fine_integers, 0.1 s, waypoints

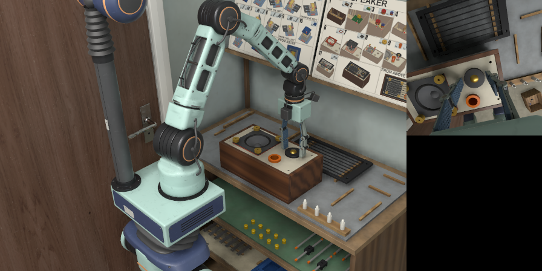R 481 -36 146, 0 0 -100, 1 -100 0, 65. Base. Camera -675 -999 1090, 54 67 -51, 75 -65 -7
48066,-3583,14607,-31405,-81,-65,6547,0,0,0

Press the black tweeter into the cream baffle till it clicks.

48027,-3568,14542,-31415,-75,-60,6557,-7,21,-2
